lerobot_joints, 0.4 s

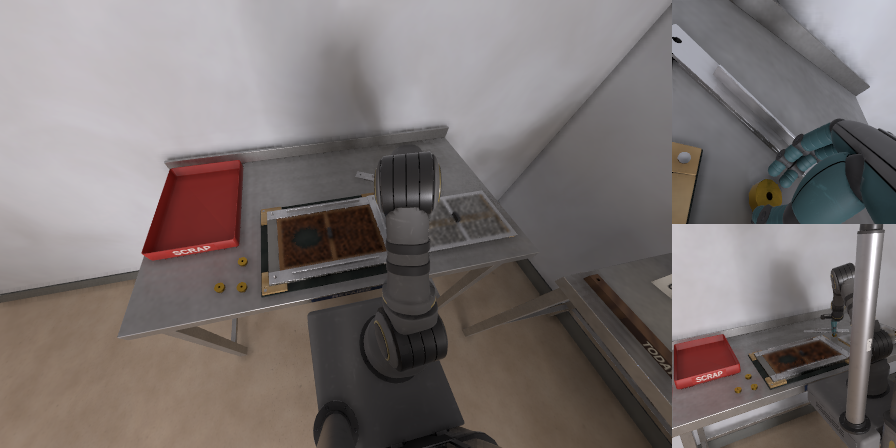R joints -3 33 -28 103 23 12 -3, 536 -195 21, 0 0 -100, 82 -57 0, 26, tips 12 19 105, 20 57 106, 5 58 106. Torso joints 523. Base. Head -12 54. Camera 11 144 630, 57 -12 -81, -20 -98 0
{"j1.pos": -2.6, "j2.pos": 33.2, "j3.pos": -28.3, "j4.pos": 103.3, "j5.pos": 22.9, "j6.pos": 11.8, "j7.pos": -3.3, "grip.pos": 32, "thumb_x.pos": 12.4, "thumb_y.pos": 18.7, "thumb_z.pos": 104.6, "index_x.pos": 20.2, "index_y.pos": 57.3, "index_z.pos": 105.5, "middle_x.pos": 5.2, "middle_y.pos": 57.7, "middle_z.pos": 105.6, "t1.pos": 522.6, "forward.pos": 0.0, "left.pos": 0.0, "turn_left.pos": 0.0, "pan.pos": -11.6, "tilt.pos": 54.4}

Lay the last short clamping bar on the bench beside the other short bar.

{"j1.pos": -21.9, "j2.pos": 29.0, "j3.pos": -47.5, "j4.pos": 107.2, "j5.pos": 16.9, "j6.pos": 18.6, "j7.pos": 12.4, "grip.pos": 41, "thumb_x.pos": 12.4, "thumb_y.pos": 16.7, "thumb_z.pos": 104.6, "index_x.pos": 20.1, "index_y.pos": 61.5, "index_z.pos": 105.2, "middle_x.pos": 5.2, "middle_y.pos": 62.1, "middle_z.pos": 105.5, "t1.pos": 522.6, "forward.pos": -0.1, "left.pos": -0.1, "turn_left.pos": 0.0, "pan.pos": -11.7, "tilt.pos": 54.4}
